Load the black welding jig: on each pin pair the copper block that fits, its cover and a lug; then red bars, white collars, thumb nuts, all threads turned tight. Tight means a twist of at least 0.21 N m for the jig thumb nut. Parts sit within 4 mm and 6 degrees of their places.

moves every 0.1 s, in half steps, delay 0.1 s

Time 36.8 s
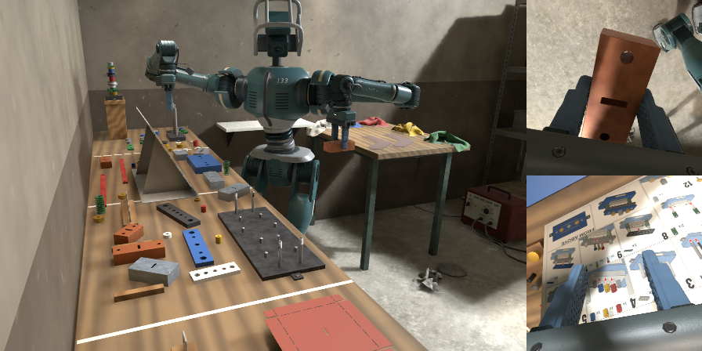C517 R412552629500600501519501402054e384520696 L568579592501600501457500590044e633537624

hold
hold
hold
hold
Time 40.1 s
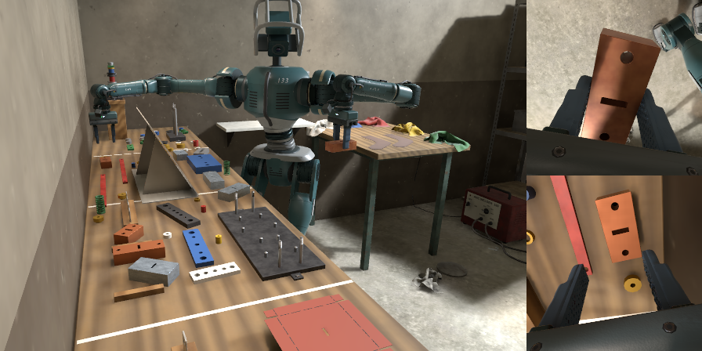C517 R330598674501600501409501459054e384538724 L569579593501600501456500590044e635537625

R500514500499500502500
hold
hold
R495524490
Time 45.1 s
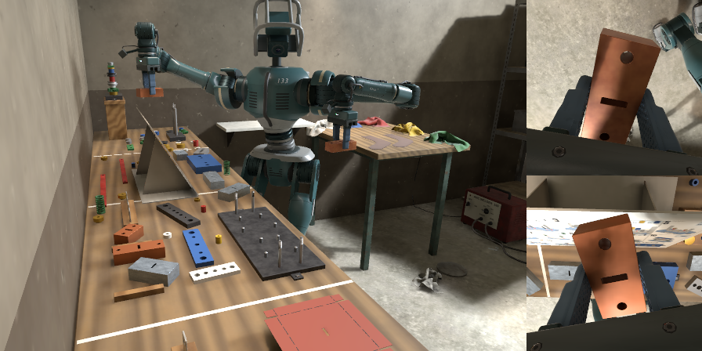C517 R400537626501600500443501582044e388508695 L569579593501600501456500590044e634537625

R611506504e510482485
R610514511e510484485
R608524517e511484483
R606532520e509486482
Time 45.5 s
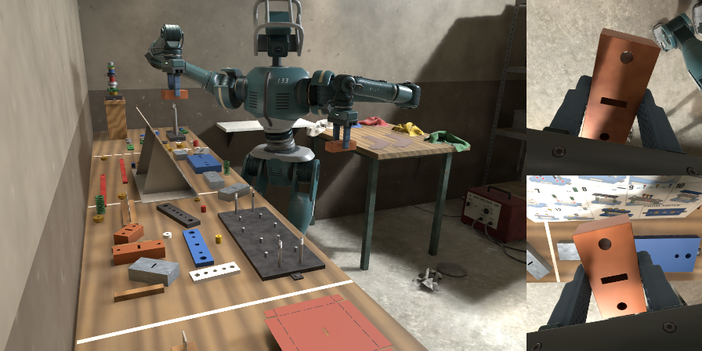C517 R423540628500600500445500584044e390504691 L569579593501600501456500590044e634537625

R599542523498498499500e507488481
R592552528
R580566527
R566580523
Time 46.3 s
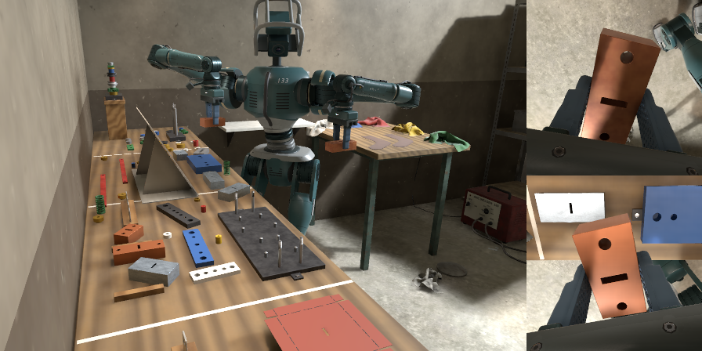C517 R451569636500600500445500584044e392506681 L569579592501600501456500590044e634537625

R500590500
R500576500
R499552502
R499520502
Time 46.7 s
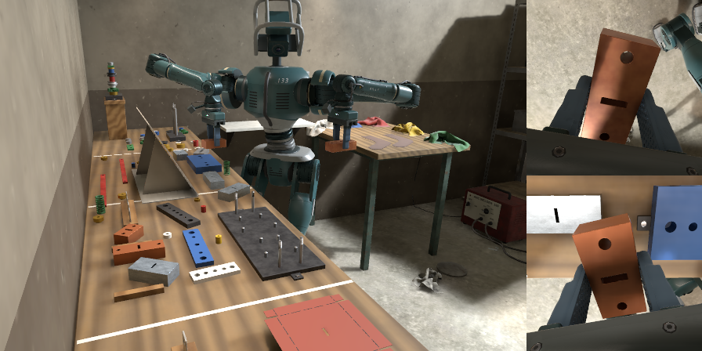C517 R451589635500600500445500584044e391514675 L569579592501600501456500590044e634537625

hold
hold
hold
B501501500
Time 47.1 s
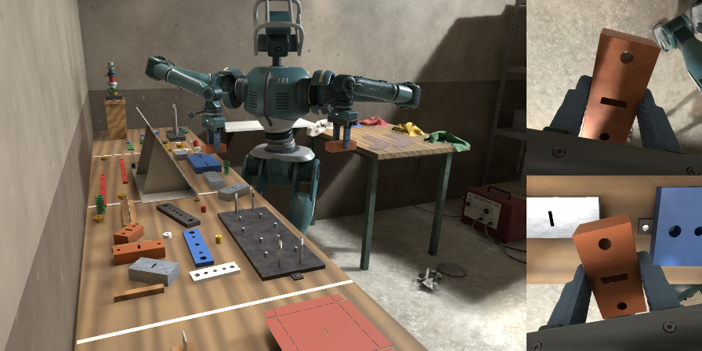C517 R451592636500600500445500584044e390516674 L569579592501600501456500590044e635537625

B502504499
B505509498
B508514497
B511519496
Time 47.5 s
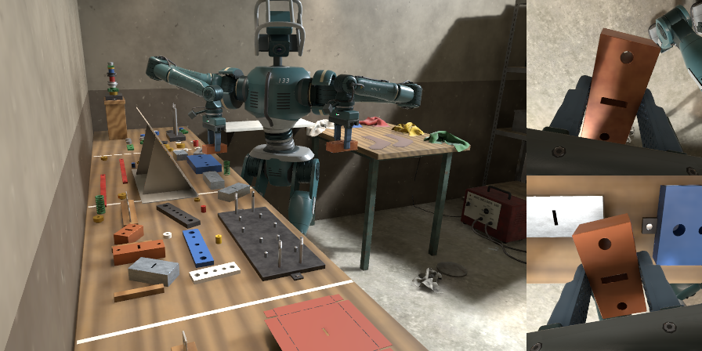C517 R453592633501600500446500584044e392516672 L570579590501600501457500590044e636537622

B513523495
B515527494
B517531493
B519534493
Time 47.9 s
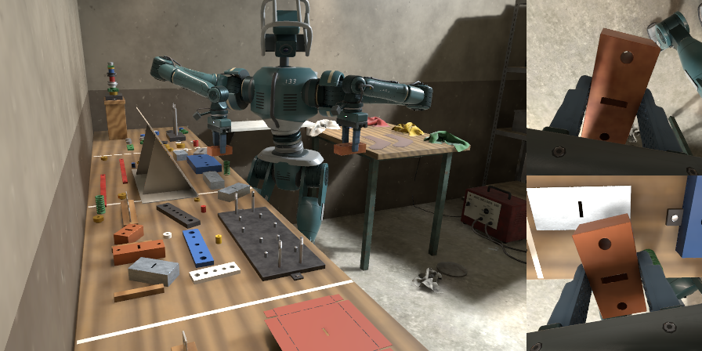C517 R460592624501600500447500585044e400516664 L576579579501600501458500591044e643537610

B520536493
B521537492
B522538492
B522538492
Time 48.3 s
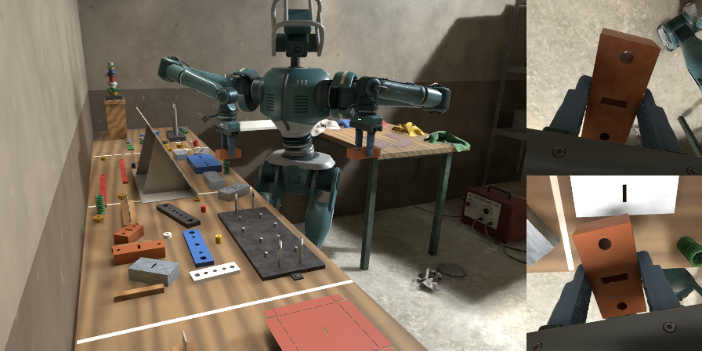C517 R468592613500600500449500586044e408516656 L584579566501600501460500592044e650537598

B522539492
B521538491
B521537492
B519534493
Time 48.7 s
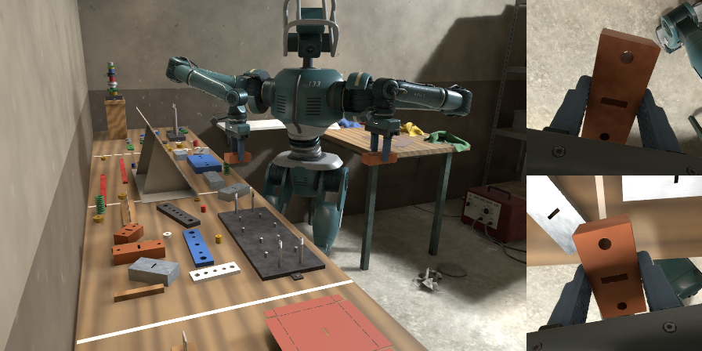C517 R479592598500600500451500587044e421516641 L593579548501600501462500593044e661537576

B518532493
B516529493
B514525494
B512521496
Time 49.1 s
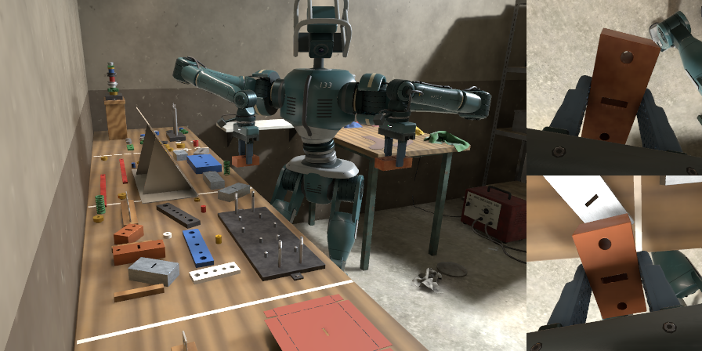C517 R486592588500600500453500588044e429516632 L599580535501600501464500593044e668537562

B510517497
B507512498
B504507498
B502504499
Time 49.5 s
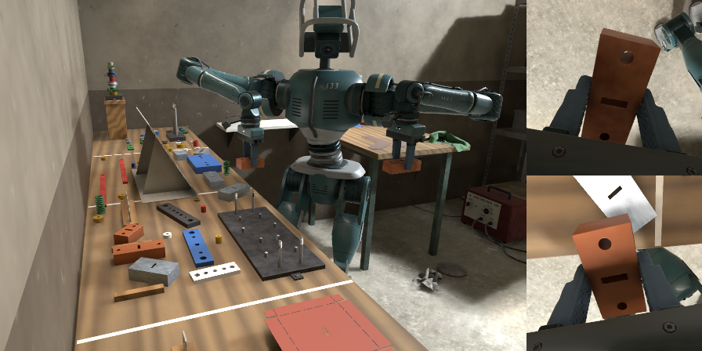C517 R489592583500600500453500588044e432516628 L602580529501600501465500594044e670537556

B506506498
B513513496
B522521494
B528528492
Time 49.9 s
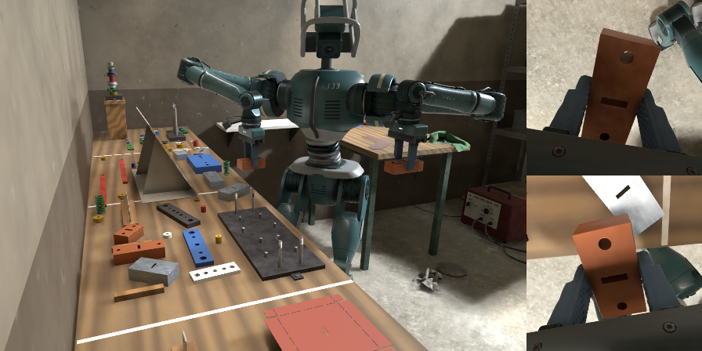C517 R490592578501600500454501589044e434516623 L603579523501600500466500594044e672537548

B532532491
B533532490
B530529491
B525524492
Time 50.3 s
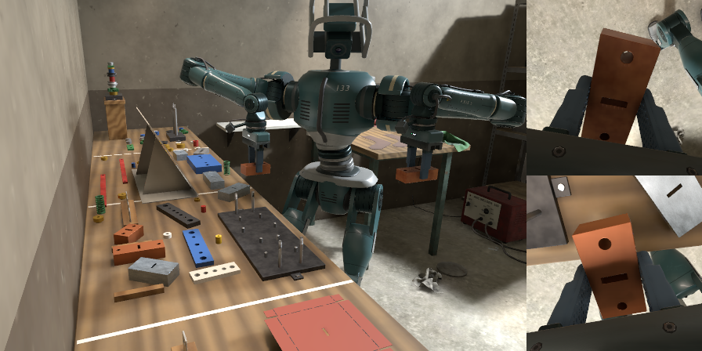C517 R494592562500600500457500590044e439516608 L605580503501600501468500595044e675537528

B517517495
B509509497
B506505498
R500494504 B514508497
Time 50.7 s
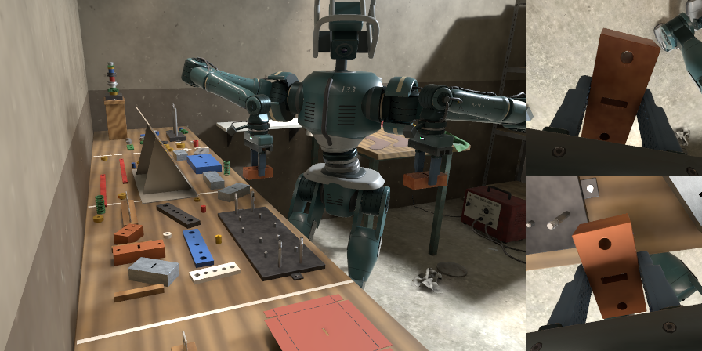C517 R496592556500600500458500591044e441516602 L606579496501600501469500595044e675537519

B529515494
B542522491
B550527488
B553529488
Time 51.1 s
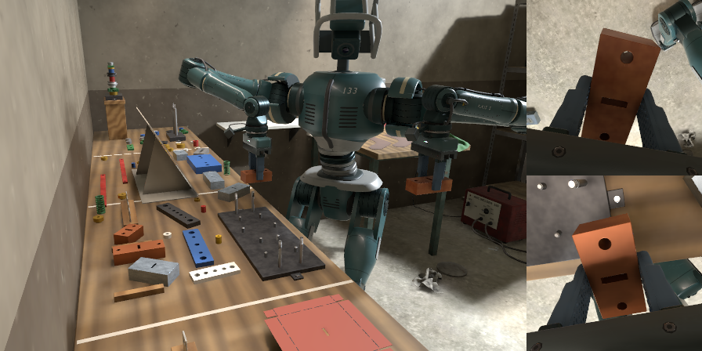C517 R494592543500600500459500591044e440516593 L603579482501600500471500596044e674537507

B551528488
B544524490
B532518492
B518510496
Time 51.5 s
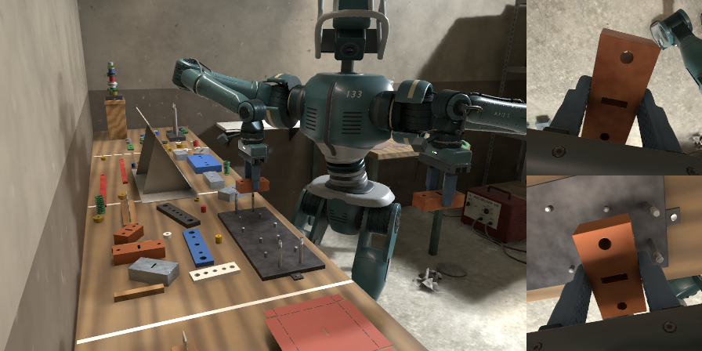C517 R491592520500600500463500593044e439516571 L598580455501600501475500597044e669537475

hold
hold
hold
hold
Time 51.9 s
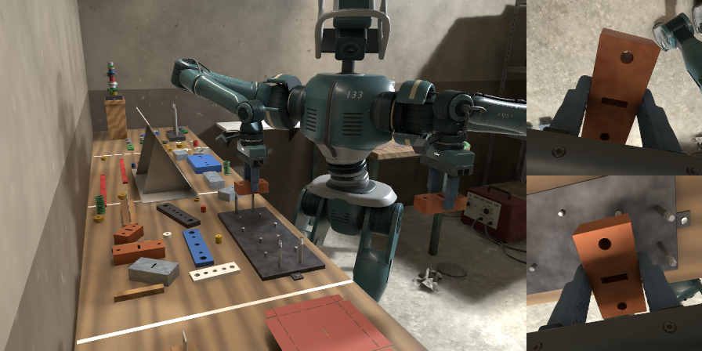C517 R491592520500600500463500593044e439516570 L598579455501600500475500597044e669537474

hold
hold
hold
R498512511500502500500
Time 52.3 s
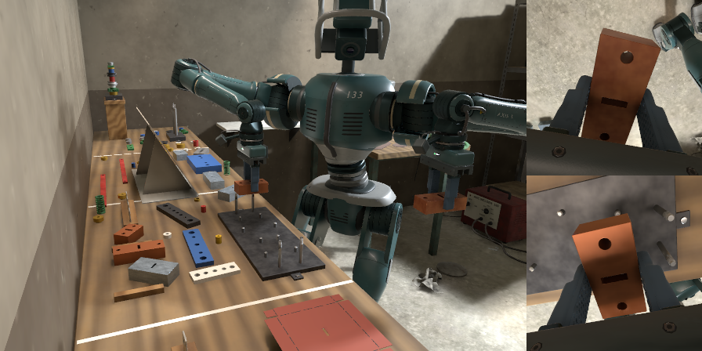C517 R491592520500600500463500593044e439516570 L598579455501600500475500597044e669537474

R498530518501504498500
R498542518
R500538512
R500522504
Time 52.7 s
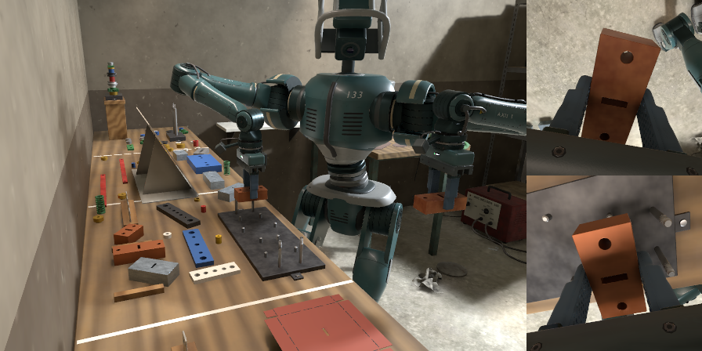C517 R491600522501600500464500593044e438521570 L598579454501600500475500597044e669537474

hold
R500494500
hold
hold
hold
R501494503
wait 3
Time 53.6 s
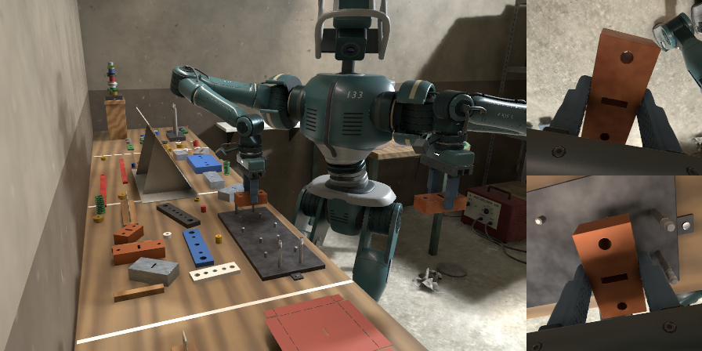C517 R491602523501600500464500593044e437521570 L598579454501600500475500597044e669537474

R500514500
R500532500501500498500
R501538503
R502528501e500512488
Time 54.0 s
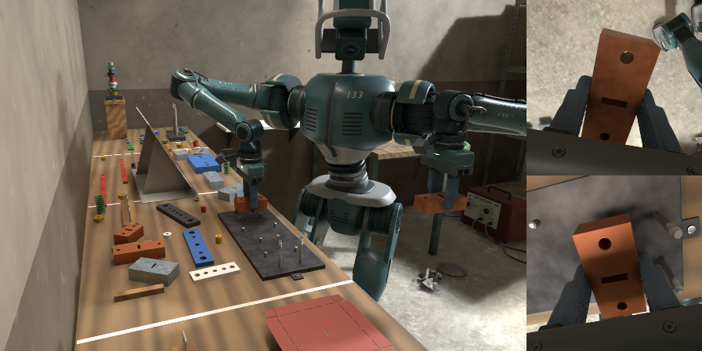C517 R491608522502600501464500593044e437525568 L598579454501600500475500597044e669537474

R500518500e501506491
R500512500e502504494
R501512503e499502497
R501512503
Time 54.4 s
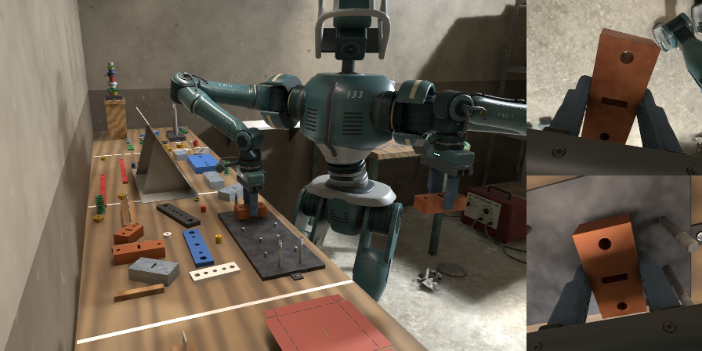C517 R491612522502600501465500594044e437527566 L598580454501600501475500597044e669537474

R501508503
R501506503
hold
R501498503
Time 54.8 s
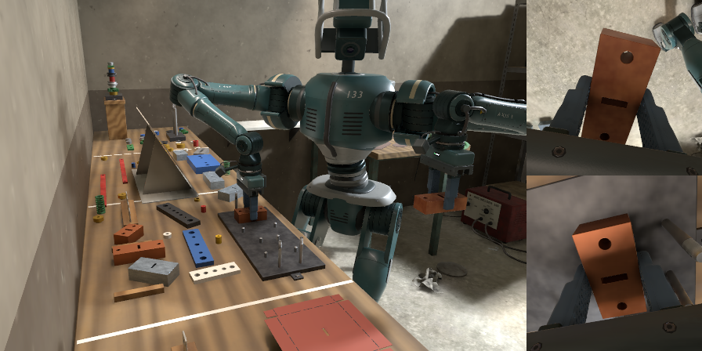C517 R491614522502600501465500594044e437528565 L598579454501600500475500597044e669537474

hold
hold
R501504503500500500522
hold
hold
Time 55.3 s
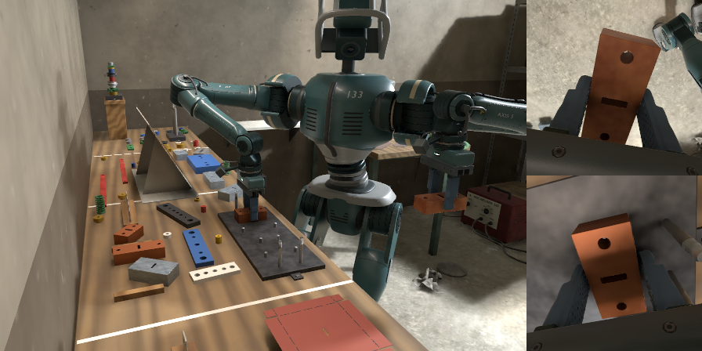C517 R491615523502600501465500594054e437528565 L598579454501600500475500597044e669537474

hold
hold
R500498500
R500482500 L486488503
R498454499 L465482506
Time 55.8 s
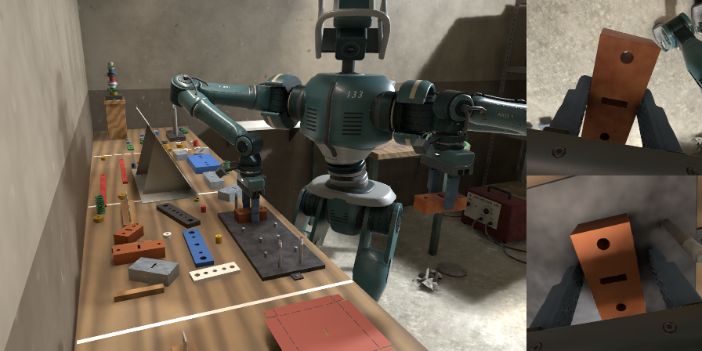C517 R491615523502600501465500594066e437528565 L598579454501600500475500597044e669537474

R488430497500498500500 L440482509500498500500
R474418493500494500500 L419486512500496500500
R449430484500484500500 L405492515
R417456473500474500500 L398496515499498502500
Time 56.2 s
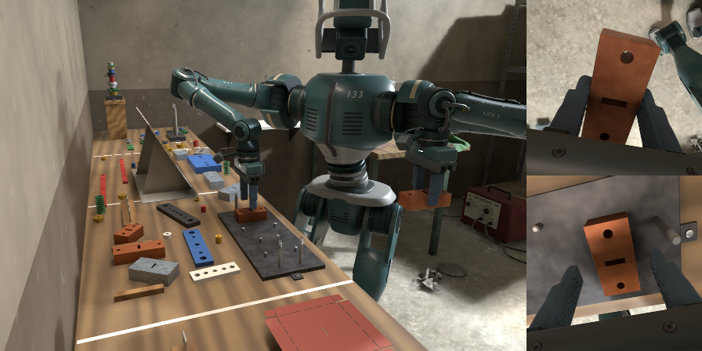C517 R488602522502600501463500593066e437522571 L587578456501600501473500596044e659538463

R397478468500468500500e498496541 L395500516499496502500
R391490466502466501500e497502527 L395502516e391502447
R391496466501464503500e496508517 L396504514499496502500e392500457
R391500466499464502500e497512505 L396506514499496502500e392500464
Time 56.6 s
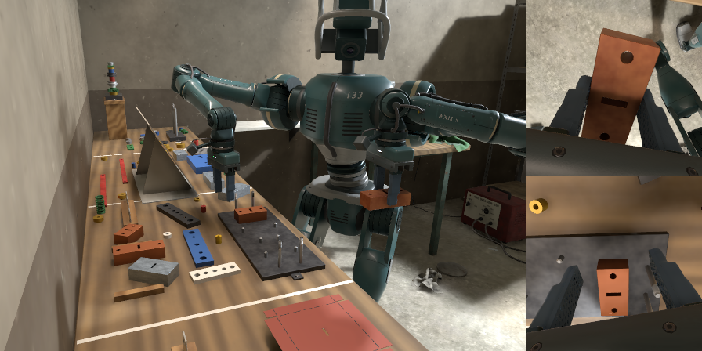C517 R469596515502600501444500583066e436521579 L565579459501600501471500596044e637539450

R391502466499464502500e498506503 L398510515e392504476
R391504466502464501500e499510487 L398514515500498500500e394506484
R391506466502464501500e500514474 L398518515499496502500e399508495
R394510466499464502500e500514469 L399522514499496502500e403508500
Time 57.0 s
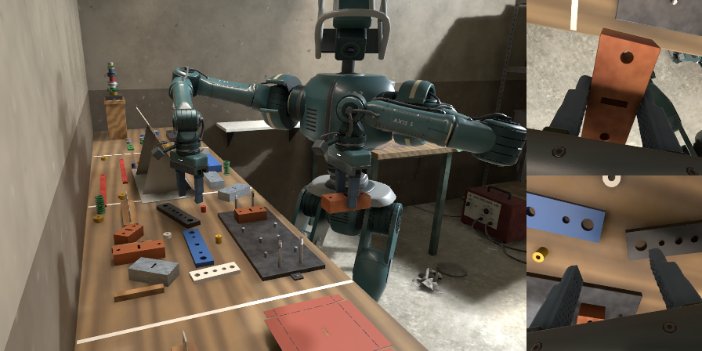C517 R447596508502600501425500566066e436523579 L543583462501600500469500595044e614541444

R394514466499464502500 L403526514e403512507
R394516466499464502500 L406532514500496500500e413514511
R398522466499466502500 L411542512e418520517
R406530469499468502500 L423550510499498502500e432520518
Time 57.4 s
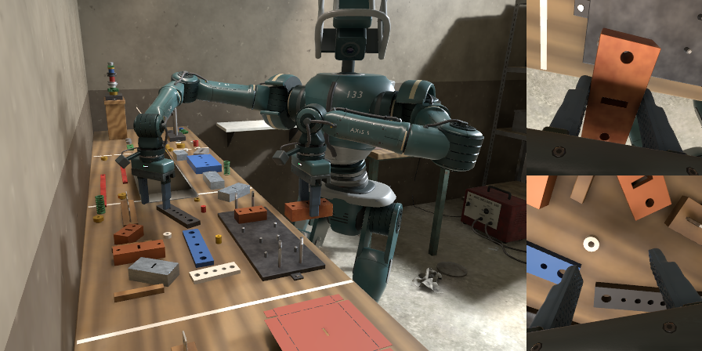C517 R424599500502600501411501546066e436527571 L523590465501600500466500594044e594544445

R430538476499474502500 L442552508e452522517
R464552486 L467552503e474526512
R487544494499494502500 L486536500e488520507
R498524499 Le499508502
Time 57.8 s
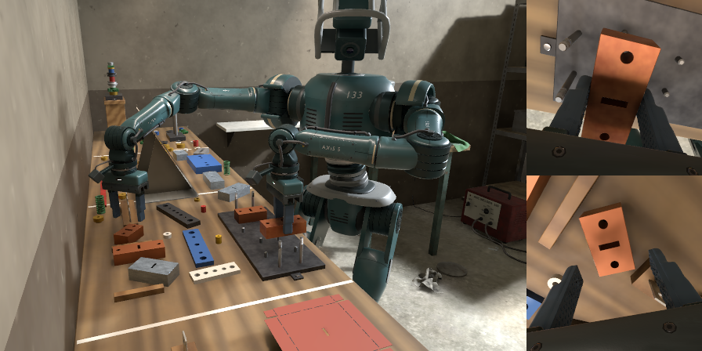C517 R409607495501600501405501530066e438533561 L510603467501600500465500594044e583549449

L500496500
L501490498500498500500
hold
hold
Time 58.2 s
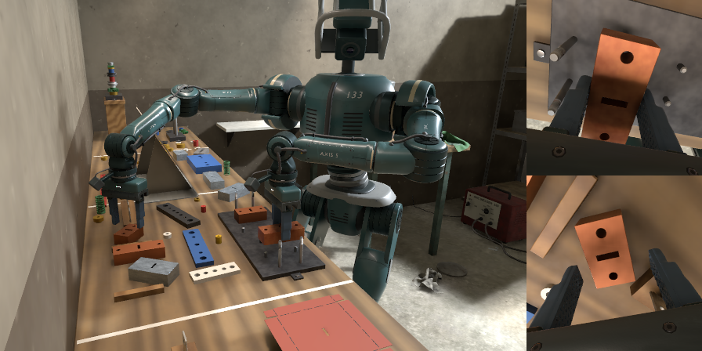C517 R409610494501600500404501529066e438535560 L510605467501600500465500594044e582551449

R504500493 L501508503502500501500
R506504487497500501500 L502522504
R505516489 L503528502
R502526497 L502518501
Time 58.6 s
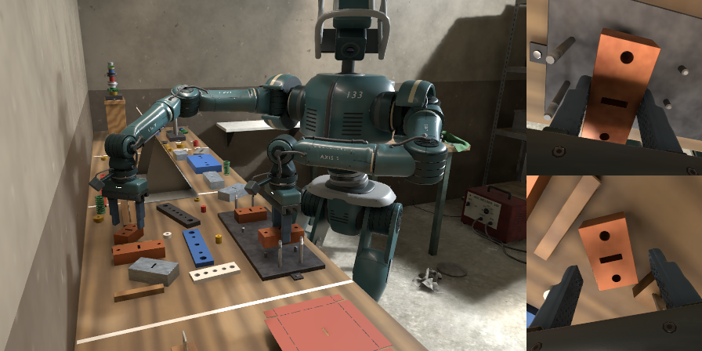C517 R410611493501600499404501529066e439536559 L510609467500600501465499594044e583553449

R500528500 L499512502
R501524503 L499508502
R500518500 L500508500e500500500
R502512501 L502510501
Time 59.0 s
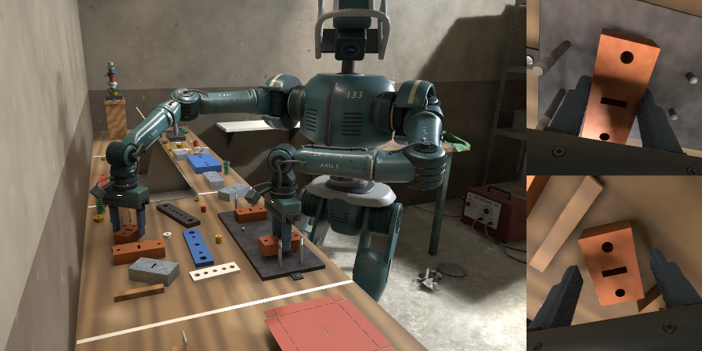C517 R410616493501600499404501529066e439538558 L510613467500600501465500594044e583555450

R502506501 L500510500
L500506500
hold
hold
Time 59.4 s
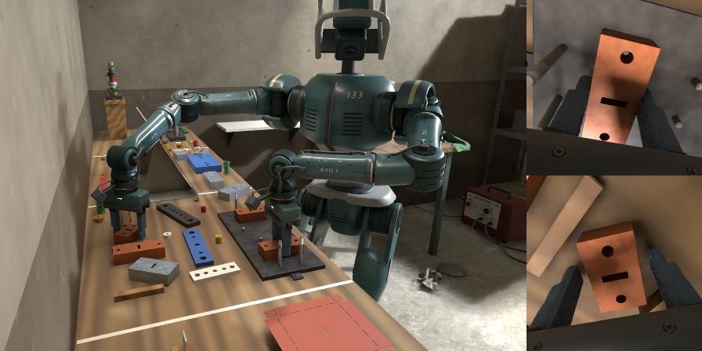C517 R410617493501600499404501529066e439539558 L510616467500600501465500594044e583556450

hold
R500500500500500500460 L502500501500498500510
R500500500500500500460
R500500500500500500460
R500500500500500500460 L500502500
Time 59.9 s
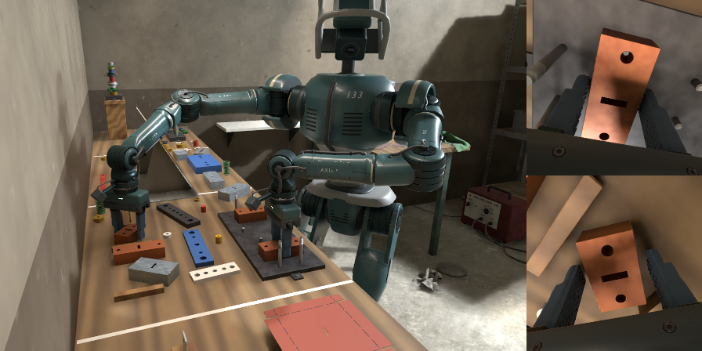C517 R410617493501600499404501529056e439539558 L510616467500600500464500593053e583556450

R500498500500500500460
R500498500500500500490
R500482500500500500490 L502492501
R500454500500500500490 L502474501500502500500
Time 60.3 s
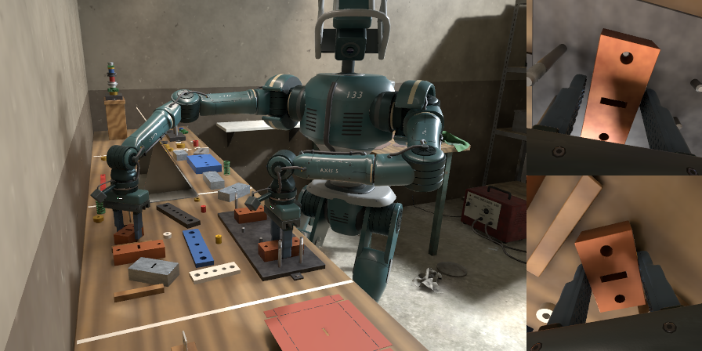C517 R410617493501600499404501529044e439539558 L510616467500600501464500593054e583556450

R511424498 L502456497
R534406498 L504446493500498500500
R564416496 L507446481500490500500
R591436494500498500500 L510452466500482500500e513472491
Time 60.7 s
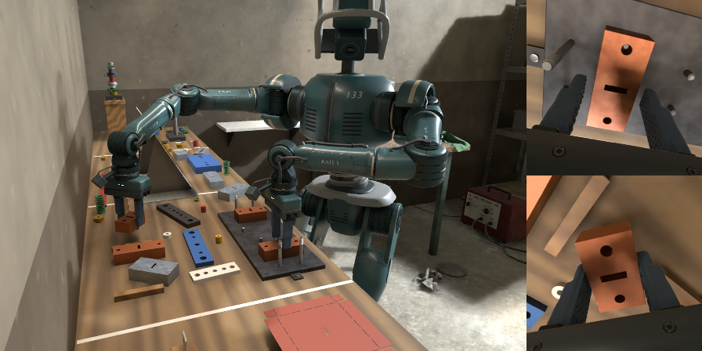C517 R415603493500600499404501529044e438530563 L510607466500600501463499593054e584551449

R609458493500496500500 L511460453500476500500e518474490
R616466493498496499500 L513470449500474500500e520480491
R616472493498496499500 L515476450500472500500
R616474493 L512480451500472500500
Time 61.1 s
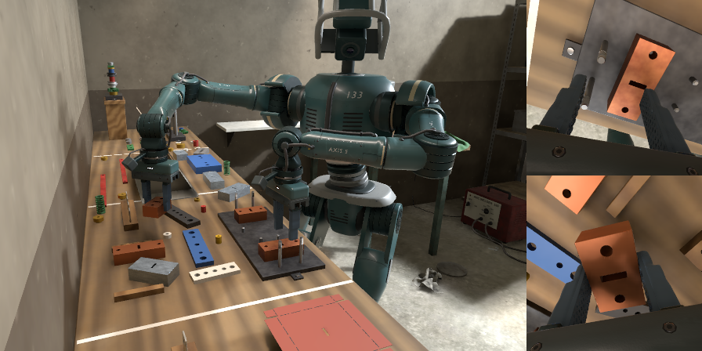C517 R434596492500600500404500527044e438526565 L512600458500600501450499587054e586548447

R619478493498496499500e510476480 L512484451500474500500
R620480494e514476471 L513486449500474500500
R620482494500496500500e516476467 L513488449500474500500
R618484494500496500500e520480458 L512490451500474500500
